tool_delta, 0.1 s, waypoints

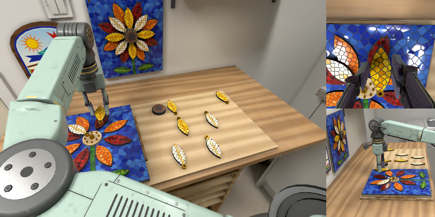R -221 395 463, 1 100 0, 95 -1 30, 36. Base. Camera 485, 0 65 76, 100 -1 0

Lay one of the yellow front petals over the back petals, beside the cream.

R498468510501500500494 B499500500
